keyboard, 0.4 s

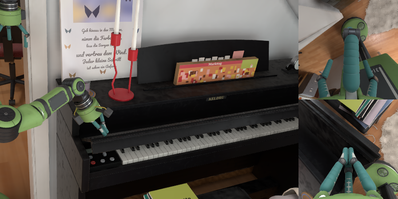R -78 783 1140, 51 85 13, 4 12 -99, 2. L -477 553 1335, 0 100 0, 43 0 -90, 102. Camera 1667, 6 48 88, 99 -12 0

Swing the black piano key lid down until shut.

R> d6 f45 s13 x2
